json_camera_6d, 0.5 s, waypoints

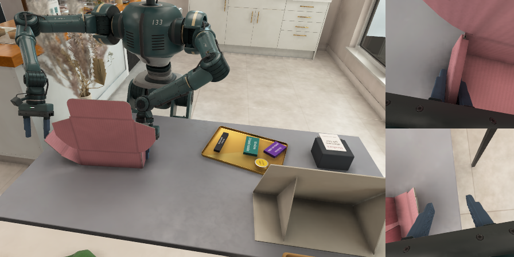R -598 24 1044, -5 98 17, -100 -6 2, 60. L -193 108 1080, -5 98 19, -100 -5 2, 14. Base. Camera 720, 3 -83 -56
{"right": {"position": [-0.598, 0.024, 1.044], "rotation": [-0.030, 0.167, -0.986, -0.998, -0.058, 0.020], "gripper": 0.060}, "left": {"position": [-0.193, 0.108, 1.080], "rotation": [-0.035, 0.192, -0.981, -0.998, -0.055, 0.025], "gripper": 0.014}, "base": [0.000, 0.000, 0.000]}

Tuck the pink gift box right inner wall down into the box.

{"right": {"position": [-0.524, 0.002, 1.022], "rotation": [-0.032, 0.164, -0.986, -0.998, -0.059, 0.022], "gripper": 0.060}, "left": {"position": [-0.192, 0.115, 1.083], "rotation": [-0.035, 0.175, -0.984, -0.998, -0.050, 0.026], "gripper": 0.014}, "base": [0.000, 0.000, 0.000]}
